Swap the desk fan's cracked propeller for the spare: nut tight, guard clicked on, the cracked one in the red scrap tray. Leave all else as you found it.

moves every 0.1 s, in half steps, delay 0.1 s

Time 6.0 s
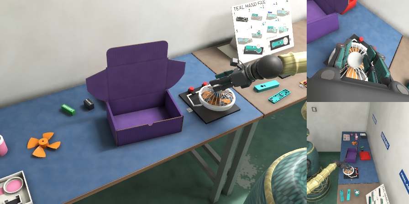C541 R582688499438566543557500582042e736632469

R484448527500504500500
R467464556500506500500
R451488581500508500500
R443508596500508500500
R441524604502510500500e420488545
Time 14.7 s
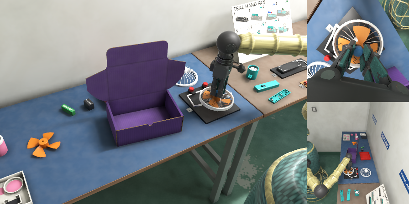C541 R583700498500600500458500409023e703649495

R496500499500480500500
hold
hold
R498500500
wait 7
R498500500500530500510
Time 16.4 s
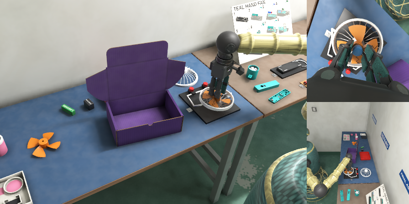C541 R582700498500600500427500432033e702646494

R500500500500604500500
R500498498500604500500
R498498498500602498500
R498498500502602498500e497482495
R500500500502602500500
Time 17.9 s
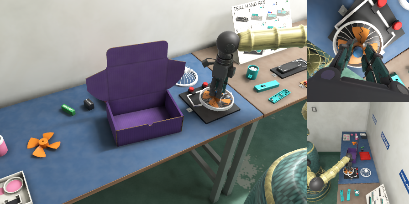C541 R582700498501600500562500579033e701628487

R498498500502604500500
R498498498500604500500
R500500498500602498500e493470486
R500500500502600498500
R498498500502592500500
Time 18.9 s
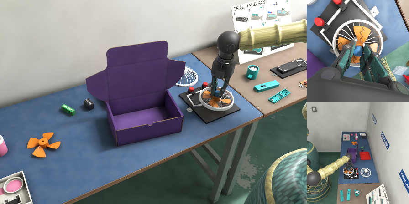C541 R583700498500600500591500459023e699615481

R496500501500394502500
R496502501498394502500
R496502501498394502500
R496502501500394502500
R496502501500394502500e507536516
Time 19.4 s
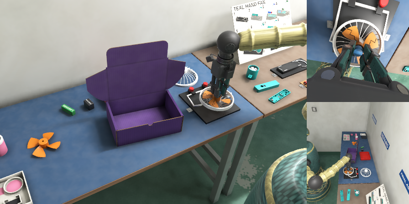C541 R583700498501600500586499552022e701624485

R496502501498394502500
R496502501498394502500
R494502501498394502500
R494502501498394502500
R496502501498394502500e505534513
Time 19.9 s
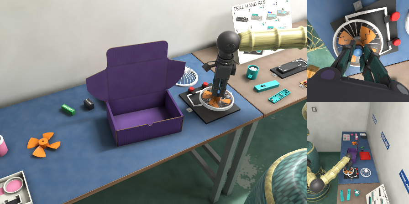C541 R583700498501600500504500600022e702632489

R496500501498394502500
R496500501498394502500
R494500501498394502500
R494500501498394502500
R496500501498394502500e502530511
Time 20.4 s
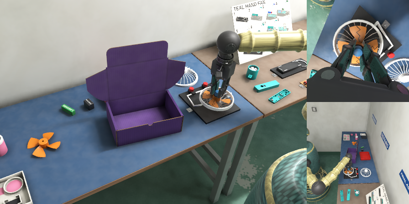C541 R583699498501600500418500557022e702639491

R496500501498394502500
R496500501498394502500
R494500501500396502500
R494500501500394502500
R494500501498394502500e500526510
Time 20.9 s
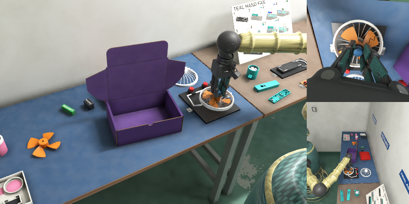C541 R583699498501600500407501463022e703644493

R496500501498394502500
R496500501498402502500
R494500501500416502500
R494500501500446502500
R494500501500478502500
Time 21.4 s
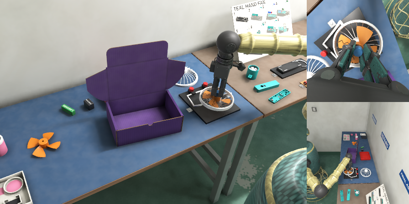C541 R583699498501600500472501404022e702649495

hold
hold
R498500500500500500500
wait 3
R498500500500500500500
hold
hold
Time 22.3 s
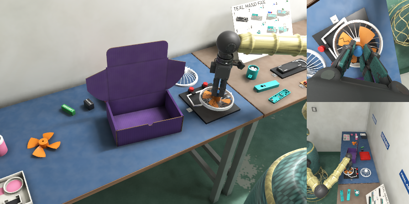C541 R583699498501600501480501402022e702649495

hold
R496500499500526502511
R496500501500558502500
R496500501500582502500
R498500500502598500500
R500500498502602500500e501486494
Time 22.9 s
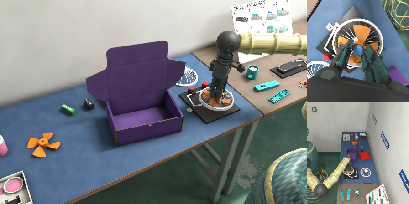C541 R582700498500600500444500417033e702647495

R500498500500602500500
R500498500500604500500
R500498500502604500500
R500500498502602500500
R500500500500602500500e499486496
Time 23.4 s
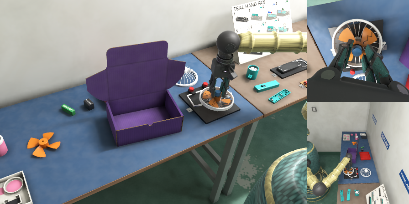C541 R582700498500600500400500501033e703641492

R500500500500604500500
R500500500500604500500
R498498498500602500500
R498498500500602498500
R498500500500604498500e498476491
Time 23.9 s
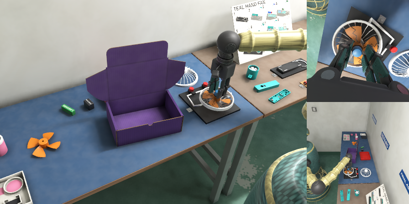C541 R583700498500600500446500584033e702636490

R500498500502604500500
R502498500502604500500
R500498498502602500500e496480491
R498500498500602500500
R500500500500604500500
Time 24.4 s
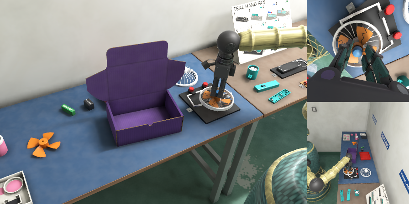C541 R583699498500600500541500591033e702629488

R500498500502602498500
R498498498500602498500
R498498500500602500500
R500500500502604500500e493472486
R500500500502602500500
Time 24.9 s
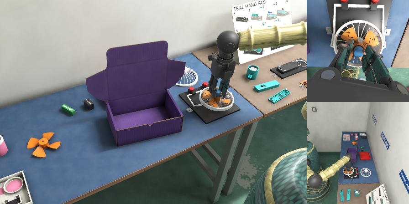C541 R583700498500600500599500515033e700620483

R500498500500590500500
R498498500500572500484
R500498498500518498500
R500500500500458500500
R496500501500420502500
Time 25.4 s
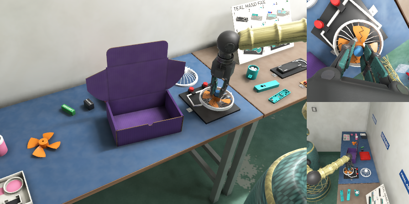C541 R583700498500600500587500451023e698614480

R496500501500402500500e510538521
R496500501500394500500
R496500501500394502500
R496500501500396502500
R496500501498396502500
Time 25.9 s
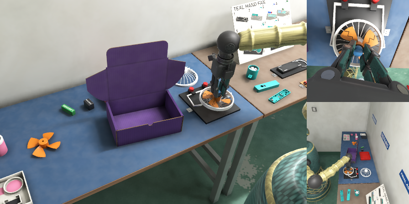C541 R583699498501600500593499536022e700622485

R496500501498394502500e504538517
R496500501500394502500
R496500501500394502500
R496500501498394502500
R496500501498394502500
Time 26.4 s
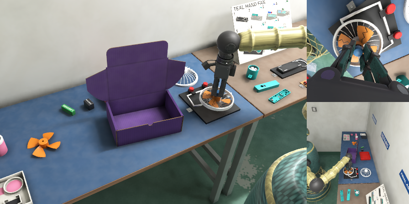C541 R583699498501600501521499598022e702630488

R496500501498394502500e503532513
R496500501498394502500
R494500501498394502500
R494500501498394502500
R496500501498394502500
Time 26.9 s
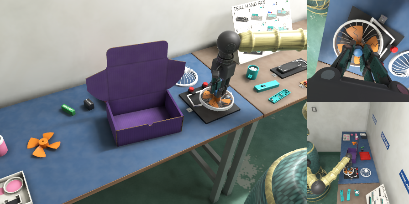C541 R583699498501600500430500571022e702637491

R496500501498394502500e502530511
R496500501498394502500
R496500501498394502500
R496500501500394502500
R496500501500394502500
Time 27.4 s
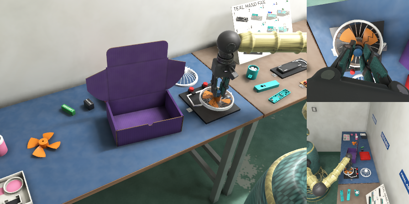C541 R583699498501600500402501480022e703643493

R496500501498394502500e498526510
R496500501498396502500
R496500501500406502500
R496500501500420502500
R496500501500448502500
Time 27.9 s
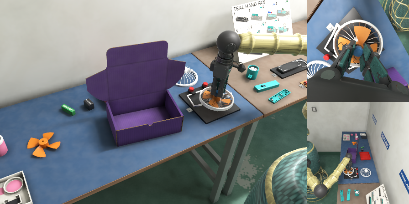C541 R583699498501600500460501408022e702648495

hold
hold
R498500500500500500500
hold
hold
hold
R498500500500500500500
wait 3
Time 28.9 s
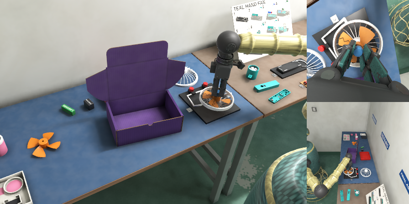C541 R583699498501600501481501402022e702649495

hold
R498500500500524502510
R496500501500556502500
R496500501500580500500
R498498500500594500500
R500498498502600500500e501486494
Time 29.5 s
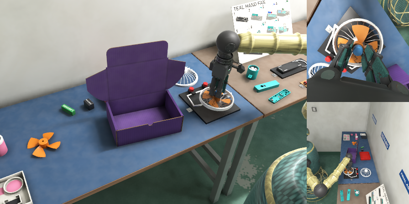C541 R582699499500600500439500421033e702647495

R500498500502604500500
R500500500500604500500
R500498500500604500500
R498498500502602498500
R498500500502604498500e497482495
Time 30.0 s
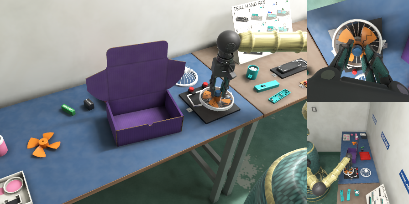C541 R583699499500600500400500509033e703641492

R500500498500604500500
R502500498500604500500
R500498500502602500500
R498498500502602500500
R498500500500604500500e498478491
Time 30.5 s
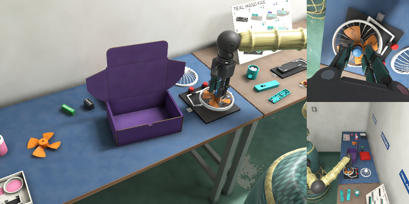C541 R583699499500600500453500588033e702635490

R498500500500602500500
R500498500502602500500
R500498498502604500500e498476489
R500498498500602500500
R500500500500602500500
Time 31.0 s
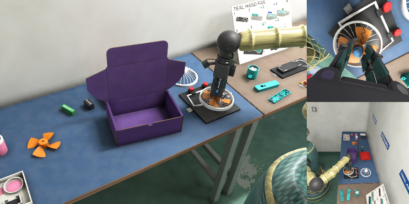C541 R583699498500600500548500588033e702628487

R498498500500604498500
R498498498500604498500e491472488
R498498500502602500500
R502500500502602500500
R500498498500602500500
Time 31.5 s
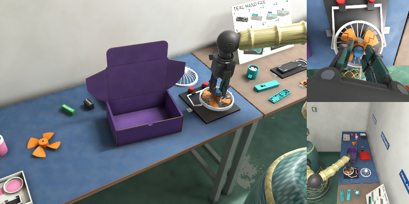C541 R582699499500600500600500508033e700620484

R498498500500588498500
R498500500500568498485e492480490
R500500500500516500500
R500500500500462500500
R496500501500424502500
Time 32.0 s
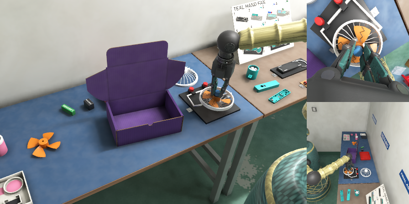C541 R583699498500600500591500459023e698614480

R496500501500402502500
R496500501500396502500
R496500501500394502500
R496500501500394502500e510538519
R496500501500394502500
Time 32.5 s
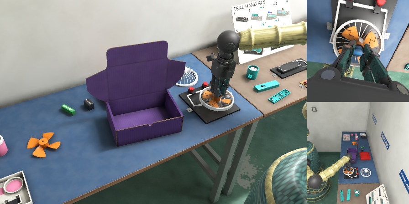C541 R583699498501600500588499547022e700621484

R496500501498394502500
R496500501498394502500
R496500501498394502500
R496500501498394502500e507534514
R496500501498394502500
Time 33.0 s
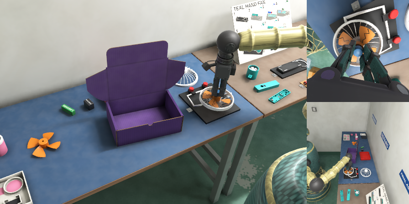C541 R583699498501600500509499600022e701629488

R496500501498394502500
R496500501498394502500
R496500501498394502500
R496500501498394502500e501532513
R496500501498394502500
